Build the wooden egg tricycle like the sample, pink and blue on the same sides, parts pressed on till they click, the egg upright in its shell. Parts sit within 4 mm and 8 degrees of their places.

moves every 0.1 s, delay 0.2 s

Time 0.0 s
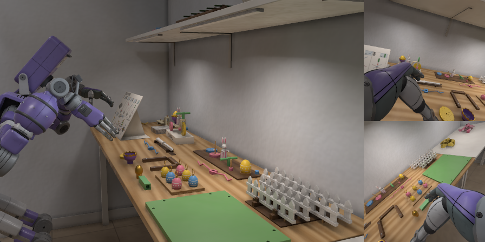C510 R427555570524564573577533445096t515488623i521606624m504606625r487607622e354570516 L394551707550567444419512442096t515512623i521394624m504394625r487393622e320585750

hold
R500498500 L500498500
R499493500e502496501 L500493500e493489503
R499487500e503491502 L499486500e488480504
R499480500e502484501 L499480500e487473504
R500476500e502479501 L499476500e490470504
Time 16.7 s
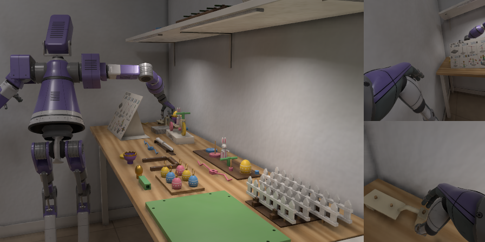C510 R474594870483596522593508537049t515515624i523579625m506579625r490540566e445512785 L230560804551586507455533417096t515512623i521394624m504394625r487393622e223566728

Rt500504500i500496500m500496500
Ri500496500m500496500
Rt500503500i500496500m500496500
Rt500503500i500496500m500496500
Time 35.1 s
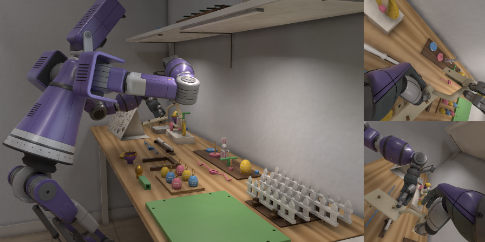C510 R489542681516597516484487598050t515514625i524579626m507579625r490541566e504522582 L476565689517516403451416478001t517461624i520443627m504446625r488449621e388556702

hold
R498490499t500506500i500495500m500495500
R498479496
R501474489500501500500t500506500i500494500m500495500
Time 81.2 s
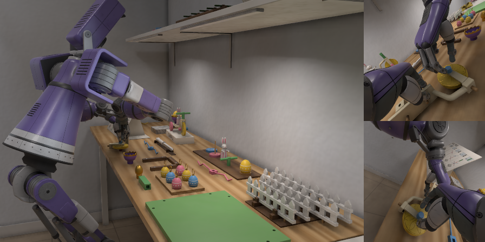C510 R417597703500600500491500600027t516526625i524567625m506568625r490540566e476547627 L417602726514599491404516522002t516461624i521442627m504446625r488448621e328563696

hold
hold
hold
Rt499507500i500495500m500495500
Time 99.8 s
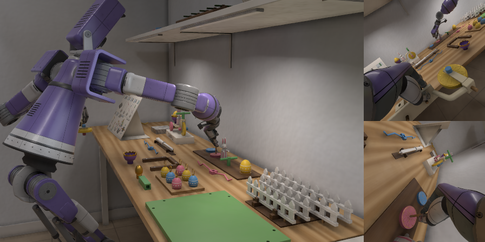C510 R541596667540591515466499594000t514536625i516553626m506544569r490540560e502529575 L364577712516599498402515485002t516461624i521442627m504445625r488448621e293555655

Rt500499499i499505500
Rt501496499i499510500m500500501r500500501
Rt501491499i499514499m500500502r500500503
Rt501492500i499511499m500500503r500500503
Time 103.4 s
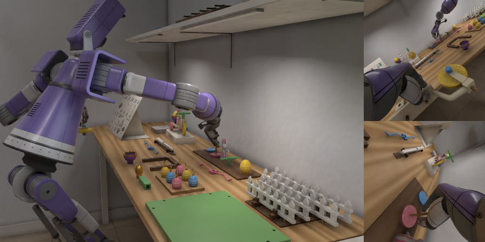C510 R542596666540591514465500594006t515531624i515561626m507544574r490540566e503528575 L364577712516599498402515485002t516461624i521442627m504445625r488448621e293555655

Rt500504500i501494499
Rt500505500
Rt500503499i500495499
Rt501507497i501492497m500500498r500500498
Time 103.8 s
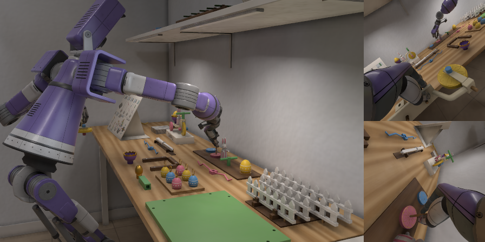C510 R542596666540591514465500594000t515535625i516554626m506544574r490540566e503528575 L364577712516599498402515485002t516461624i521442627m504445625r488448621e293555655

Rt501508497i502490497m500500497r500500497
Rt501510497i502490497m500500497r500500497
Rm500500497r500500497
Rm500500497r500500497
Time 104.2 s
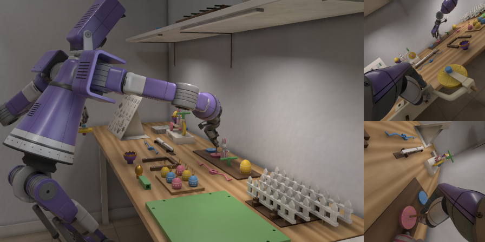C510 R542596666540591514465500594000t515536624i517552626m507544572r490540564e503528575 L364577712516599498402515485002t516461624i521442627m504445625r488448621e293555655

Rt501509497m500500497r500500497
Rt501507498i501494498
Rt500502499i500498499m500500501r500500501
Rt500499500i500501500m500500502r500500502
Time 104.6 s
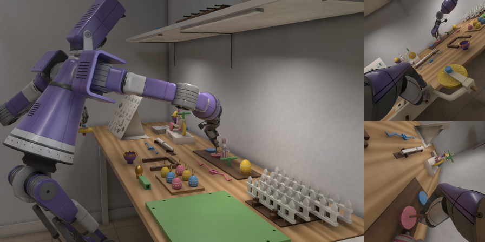C510 R542596666540591515465500594000t515535624i517551626m507544568r490540560e503528575 L364577712516599498402515485002t516461624i521442627m504445625r488448621e293555655

Ri500502501
Rt500500499i499504501
Rt500499500i499504501
Rt500495500i499508500m500500501r500500501
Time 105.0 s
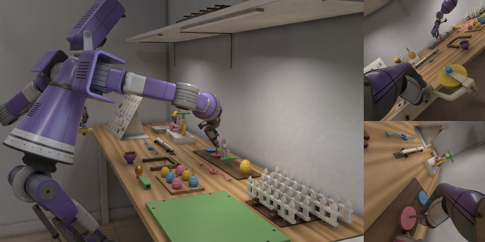C510 R542596666540591514465500594000t515533625i517552626m507544569r490540561e503528575 L364577712516599498402515485002t516461624i521442627m504445625r488448621e293555655

Rt500491500i499513499m500500503r500500503
Rt500494500m500500503r500500503
Rt500498500r500500503
Rt500502500i499502500m500500502
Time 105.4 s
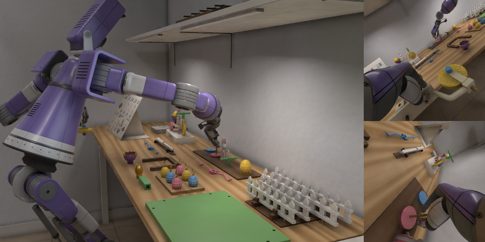C510 R542596666540591514465500594014t515526624i516564625m507544572r490540564e503528575 L364577712516599498402515485002t516461624i521442627m504445625r488448621e293555655

hold
Rt500501500
hold
R499498500
R496491498
R493482497
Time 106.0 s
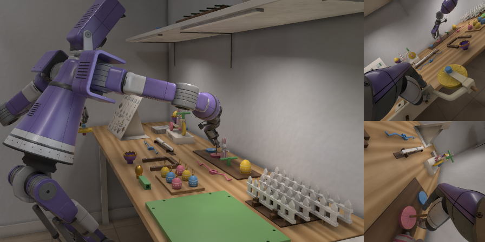C510 R542596666540591514465500594013t515527624i515566625m507544574r490540566e503528575 L364577712516599498402515485002t516461624i521442627m504445625r488448621e293555655

R490471496
R488467495
R490469496
R493478498
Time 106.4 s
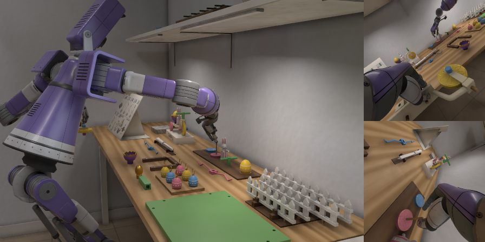C510 R538587665540591515465500594013t515527624i515566625m507544574r490540566e503524571 L364577712516599498402515485002t516461624i521442627m504445625r488448621e293555655

R497488499
hold
hold
hold
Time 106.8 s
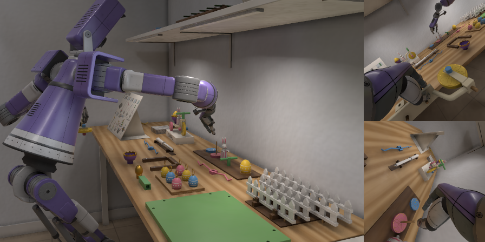C510 R536580664540591514465500594013t515527624i515566625m507544574r490540566e503520567 L364577713516599497402515485002t516461624i521442627m504445625r488448621e293555655

R503510500
R506520501
R510530501e500510510
R512533502
R512529502
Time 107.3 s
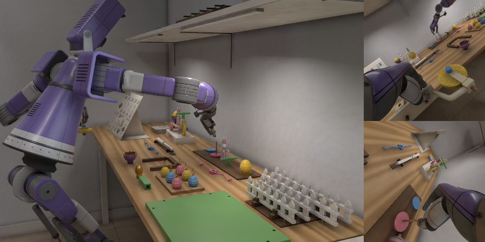C510 R537583664540591514465500594013t515527624i515566625m507544574r490540566e503522568 L364577712516599498402515485002t516461624i521442627m504445625r488448621e293555655

R509522503
R505511502
hold
R500500500
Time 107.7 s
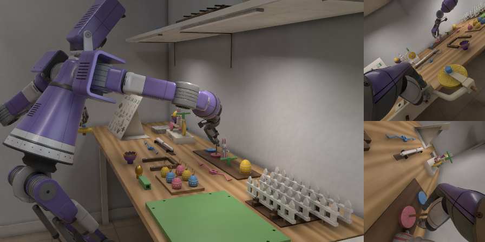C510 R542596665539591514465500594013t515527624i515566625m507544574r490540566e503528574 L364577712516599498402515485002t516461624i521442627m504445625r488448621e293555655

hold
Rt500503500i500497500
Rt500505500i500495500
Rt500505500
Rt500505500i500495500
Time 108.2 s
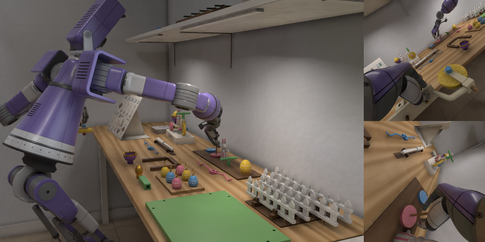C510 R542596665540591514465500594011t515529624i515565625m507544574r490540566e503528574 L364577713516599498402515485002t516461624i521442627m504445625r488448621e293555655

Rt500505500i501495500
Rt500504500i501495500
Rt500505500i501495500
Rt500505500i500495500
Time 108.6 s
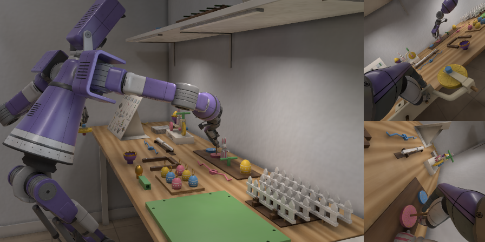C510 R542596665540591514465500594003t515534624i516559626m507544574r490540566e503528574 L364577712516599498402515485002t516461624i521442627m504445625r488448621e293555655

Rt500505500i500495500
Rt500503499i500496499
Rt501507497i502492496m500500497r500500498
Rt501509496i502491496r500500497
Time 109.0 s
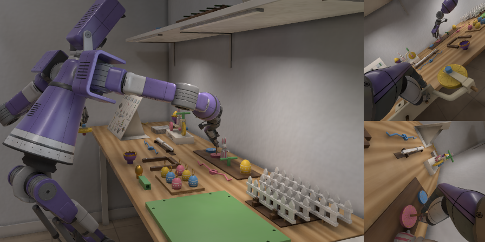C510 R542596665540591515465500594000t515538625i516556626m507544574r490540566e503528574 L364577712516599498402515485002t516461624i521442627m504445625r488448621e293555655

Rt501511497i502490497m500500497
Rm500500497r500500497
Rm500500497r500500497
Rt501508497i501492497m500500497
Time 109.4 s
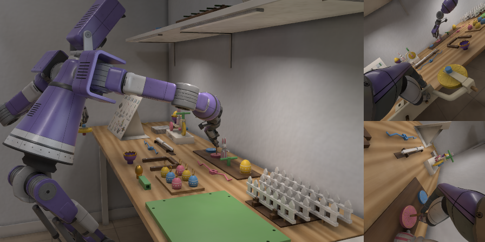C510 R542596665540591514465500594000t515538624i517554626m507544571r490540563e503528574 L364577712516599498402515485002t516461624i521442627m504445625r488448621e293555655

Rt501506498i500494498m500500497r500501497
Rt501504499i500496499r500501499
Rt500502500i500499500m500500501r500500501
Rt500501500i501500500
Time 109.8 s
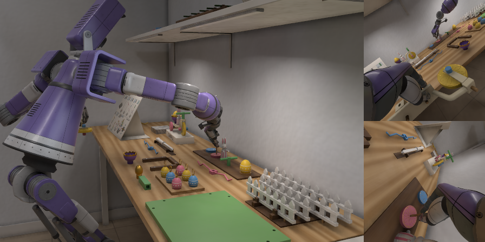C510 R542596665540591515465500594000t515538625i517554626m507544567r490540560e503528574 L364577712516599498402515485002t516461624i521442627m504445625r488448621e293555655

Rt500499500i501501500
Rt500498500i500502500
Rt500498500i500502500
Rt500495499i499506499m500500501r500500501
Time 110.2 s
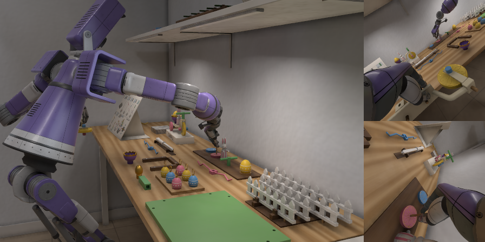C510 R542596665540591514465500594000t515536625i517556626m507544568r490540560e503528574 L364577712516599498402515485002t516461624i521442627m504445625r488448621e293555655

Rt501491499i499510499m500500504r500500503
Rm500500502r500500504
Rt500495500i499505500m500500502r500500504
Rm500500502
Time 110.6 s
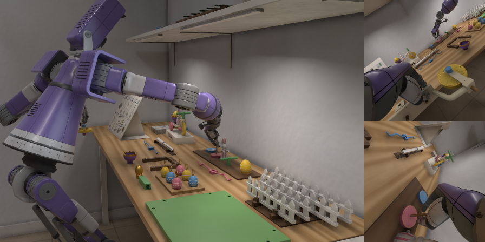C510 R542596665540591514465500594011t515528624i516565625m507544571r490540563e503528574 L364577712516599498402515485002t516461624i521442627m504445625r488448621e293555655

hold
Rm500500502
hold
R500498500t500501500
R496491498
R492482497m499500501
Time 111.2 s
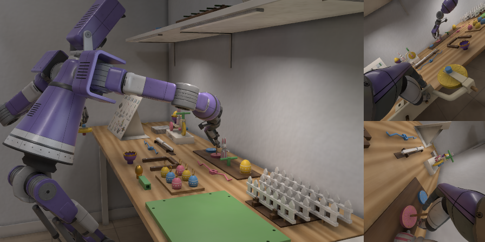C510 R542596665540591514465500594014t515527624i515567626m507544573r490540566e503528574 L364577712516599498402515485002t516461624i521442627m504445625r488448621e293555655

R489471496
R489466496
R491469496
R493478497e500488491
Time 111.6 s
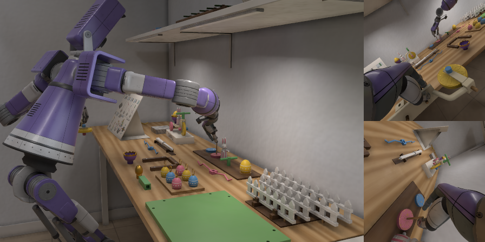C510 R539587664540591515465500594013t515527624i515567626m506544574r490540566e503524570 L364577712516599498402515485002t516461624i521442627m504445625r488448621e293555655

R496488499e500491496
hold
hold
hold
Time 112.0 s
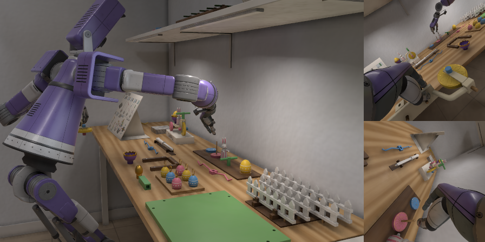C510 R536580663540591515465500594013t515527624i515567626m506544574r490540566e503519567 L364577712516599497402515485002t516461624i521442627m504445625r488448621e293555655

R503509501
R506520502
R510530504
R512534505
R511530505
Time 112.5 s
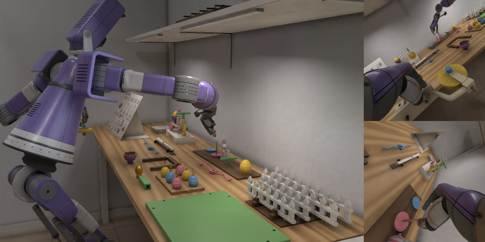C510 R538585663539591514465500594013t515527624i515567626m506544574r490540566e503523569 L364577712516599498402515485002t516461624i521442627m504445625r488448621e293555655

R509522504
R505512502
hold
hold
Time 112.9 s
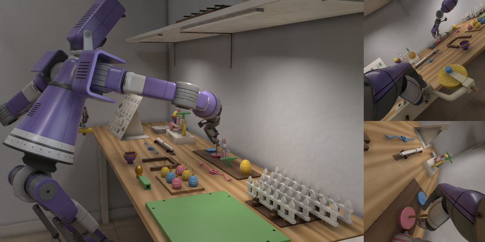C510 R542596665539591514465500594013t515527624i515567626m506544574r490540566e502528574 L364577713516599498402515485002t516461624i521442627m504445625r488448621e293555655

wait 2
Rt500503500i500497500
Rt500505500i500495500
Rt500505500i500495500
Rt500505500i500494500
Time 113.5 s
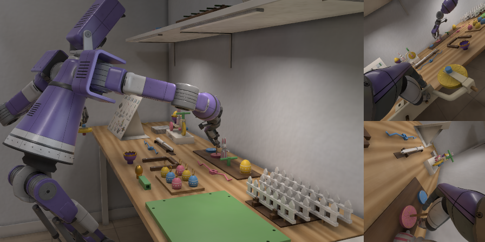C510 R542596665540591514465500594012t515528624i515566626m506544574r490540566e502528574 L364577712516599498402515485002t516461624i521442627m504445625r488448621e293555655

Rt500504500i500494500
Rt500504500i501494500
Rt500505500i501494500
Rt500505500i501494500
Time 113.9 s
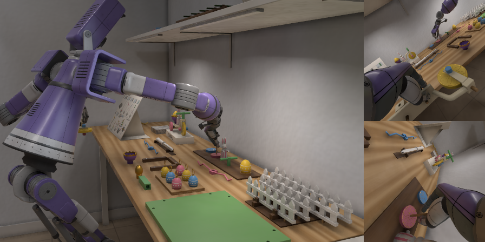C510 R542596665540591514465500594002t515534624i516559626m506544574r490540566e502528574 L364577712516599498402515485002t516461624i521442627m504445625r488448621e293555655

Rt500501499
Rt501505498i501494497m500500499
Rt501509497i501491496m501500497r500500497
Rt501510497
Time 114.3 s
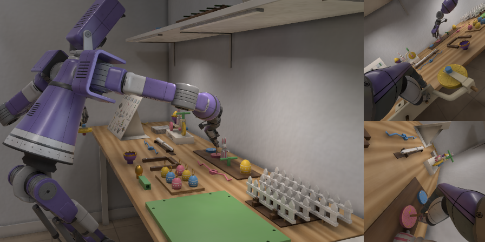C510 R542596665540591515465500594000t515537625i516555626m506544574r490540566e502528574 L364577712516599498402515485002t516461624i521442627m504445625r488448621e293555655

Rt501510497m500500497r500500497
Rm500500497r500500497
Rm500500497
Rm500500497r500500497
